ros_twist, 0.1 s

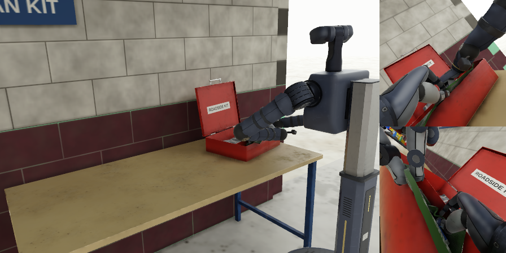R 640 -61 49, 27 42 -86, 46 73 50, 0, tips 16 37 123, 16 57 124, 7 44 67, -10 41 60, -21 40 54. L 512 -69 126, 65 -27 -71, -65 27 -71, 0, tips 17 -37 126, 17 -51 126, 6 -45 62, -10 -43 56, -22 -42 51. Base. Camera -775 1375 697, 80 -54 -25, -56 -82 -4

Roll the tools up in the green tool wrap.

right_twist: {linear: {x: 0.000, y: 0.000, z: 0.000}, angular: {x: 0.00, y: 0.00, z: 0.00}}
right_gripper: {position: 0.000}
right_thumb: {thumb_x: -0.001, thumb_y: -0.011, thumb_z: 0.009}
right_index: {index_x: 0.000, index_y: 0.000, index_z: 0.000}
right_middle: {middle_x: 0.001, middle_y: 0.003, middle_z: 0.016}
right_ring: {ring_x: -0.009, ring_y: 0.004, ring_z: 0.017}
right_little: {little_x: -0.002, little_y: -0.001, little_z: 0.012}
left_twist: {linear: {x: 0.000, y: 0.000, z: 0.000}, angular: {x: 0.00, y: 0.00, z: 0.00}}
left_gripper: {position: 0.000}
left_thumb: {thumb_x: 0.000, thumb_y: 0.000, thumb_z: 0.000}
left_index: {index_x: 0.000, index_y: 0.000, index_z: 0.000}
left_middle: {middle_x: 0.000, middle_y: 0.000, middle_z: 0.000}
left_ring: {ring_x: 0.000, ring_y: 0.000, ring_z: 0.000}
left_little: {little_x: 0.000, little_y: 0.000, little_z: 0.000}
cmd_vel: {linear: {x: 0.000, y: 0.000}, angular: {z: 0.00}}
